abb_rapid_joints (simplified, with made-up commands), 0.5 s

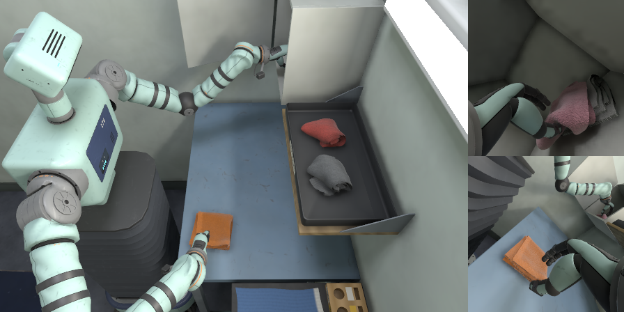R joints 33 71 -62 116 111 -34 -46, 340 -176 102, 4 20 -98, 18 96 21, 40, tips 13 13 104, 17 65 105, 4 66 105. L joints 45 22 17 90 18 -65 26, 668 399 401, 67 20 -72, -69 -20 -70, 38, tips 13 -14 105, 18 -65 105, 3 -65 105. Torso joints 336. Base. Camera 468 -588 1072, -2 63 -77, 100 1 -2
T_ROB_R: MoveAbsJ [33.5,71.2,-62.3,115.8,111.2,-33.8,-45.7], v10, fine, tool0;
T_ROB_R: g_MoveTo 40.1;
T_ROB_R: Set_thumb [12.8,12.8,104.3];
T_ROB_R: Set_index [17.5,65.2,105.2];
T_ROB_R: Set_middle [3.7,65.9,105.2];
T_ROB_L: MoveAbsJ [45.0,21.8,17.3,89.9,17.6,-65.0,25.9], v10, fine, tool0;
T_ROB_L: g_MoveTo 38.0;
T_ROB_L: Set_thumb [12.9,-14.2,104.6];
T_ROB_L: Set_index [17.6,-64.8,105.4];
T_ROB_L: Set_middle [3.3,-64.9,105.1];
Set_torso [335.9];
Set_base [0.0,0.0,0.0];

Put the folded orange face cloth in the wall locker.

T_ROB_R: g_MoveTo 40.0;
T_ROB_R: Set_thumb [12.7,12.9,104.3];
T_ROB_R: Set_index [17.6,65.4,104.9];
T_ROB_R: Set_middle [3.9,66.3,105.1];
T_ROB_L: MoveAbsJ [45.1,21.7,17.5,90.8,18.1,-66.2,26.0], v10, fine, tool0;
T_ROB_L: g_MoveTo 37.1;
T_ROB_L: Set_thumb [12.5,-14.6,104.5];
T_ROB_L: Set_index [17.6,-63.8,105.2];
T_ROB_L: Set_middle [3.3,-64.0,105.1];
